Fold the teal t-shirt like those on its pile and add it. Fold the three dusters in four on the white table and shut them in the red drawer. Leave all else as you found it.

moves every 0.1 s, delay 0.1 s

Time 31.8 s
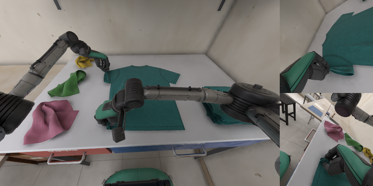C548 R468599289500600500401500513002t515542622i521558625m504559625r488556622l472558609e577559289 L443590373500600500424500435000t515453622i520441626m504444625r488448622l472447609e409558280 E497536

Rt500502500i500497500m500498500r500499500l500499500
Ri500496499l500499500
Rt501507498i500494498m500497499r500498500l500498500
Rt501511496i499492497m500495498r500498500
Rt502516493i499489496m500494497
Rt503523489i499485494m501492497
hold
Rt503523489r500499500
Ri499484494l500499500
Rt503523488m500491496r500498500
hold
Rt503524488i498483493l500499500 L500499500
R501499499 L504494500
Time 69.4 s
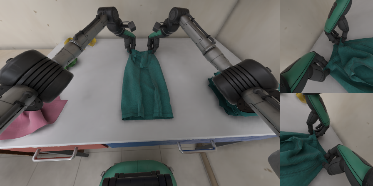C553 R519581385500600500439500579000t517542622i523558625m504557625r487553622l472554610e566549291 L484580386500600500446500416001t517457622i520441625m504442625r487446622l472445609e442543288 E497536

Li500518493l500501500
hold
R500499500 L499501500
R501494499 L499496499m501509496
R501488498 L499490498
R501483496 L499485496
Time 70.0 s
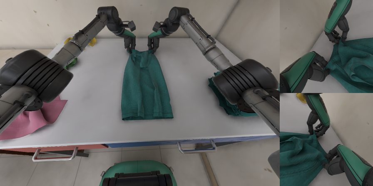C553 R519580385500600500439500579000t516542622i519558625m504556625r487553622l472553610e567549291 L483580386500600500446500416000t516457622i520440626m504442625r487447622l472446609e441543288 E497536

R500481494 L499482493e490494500
R501481493m500492497 L499481492
R501480492 L499481491
R502480491 L499481490
R501479488t503524488 L500479487
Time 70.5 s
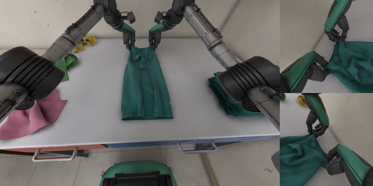C553 R519572382500600500439500579000t516542622i519558625m504556625r487553622l472553610e569547291 L483572383500600500446500416000t517456622i520441626m505442625r487447622l472446609e437542288 E497536

R501478484e514495497 L500477484
R501477481 L500477480
R502476478 L500476478
R501478479 L501478479
R501487487 L500486487
